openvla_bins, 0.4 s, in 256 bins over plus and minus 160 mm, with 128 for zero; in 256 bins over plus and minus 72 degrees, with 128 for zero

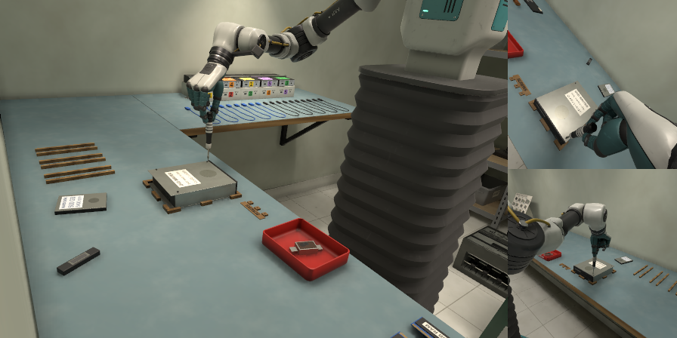R -118 -134 944, -6 93 37, -53 29 -80, 5, tips 15 32 124, 16 60 125, 6 44 66, -10 40 59, -20 38 54. Base. Camera 1226, 9 -91 -40

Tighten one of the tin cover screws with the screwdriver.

129 127 129 120 193 156 0 128 128 128 128 128 128 128 128 128 128 128 128 128 128 128 128 128 128
